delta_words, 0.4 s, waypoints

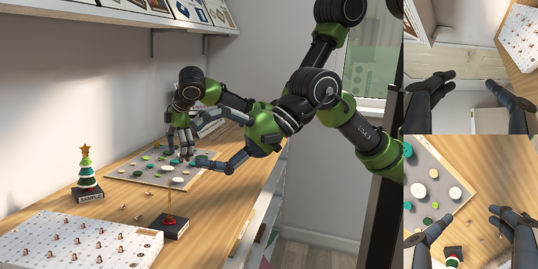R -62 336 996, 0 100 -1, 53 -1 -85, 64, tips 0 -41 146, 12 40 146, -12 40 147. L 6 173 570, -96 13 -26, 13 99 3, 53, tips 0 35 145, 12 -35 146, -12 -35 146. Base. Camera 1265, 1 26 96, 100 -4 0

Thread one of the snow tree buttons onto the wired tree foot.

R right 4 down 47 away 179 ccw 1 open 1t500501500i500500500m500499500 L right 0 tipaway 0 open 1t500500500i500500500m500500500 B500500500
